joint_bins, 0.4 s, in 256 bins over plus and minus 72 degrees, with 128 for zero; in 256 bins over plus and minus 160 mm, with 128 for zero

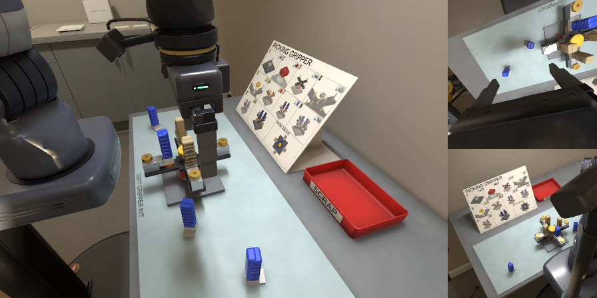R joints 35 16 104 0 59 -35, 344 -201 269, 0 0 -100, 0 100 0, 110. Torso joints 538. Base. Camera 301 -477 466, 23 76 -61, 95 -30 -3

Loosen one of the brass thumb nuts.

128 128 128 128 128 128 255 128 133 127 129
